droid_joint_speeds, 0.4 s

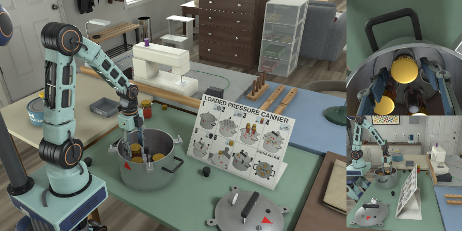R joints -6 11 -9 134 2 34 86, 361 -12 870, 0 -1 -100, 100 0 0, 72. Torso joints 298. Base. Camera -410 -775 1692, 69 49 -53, 56 -83 -4

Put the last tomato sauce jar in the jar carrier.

[-0.05, -0.33, 0.05, -0.36, -0.15, 0.68, -0.27, 0.39, 0.000, 0.000, 0.000, 0.000]
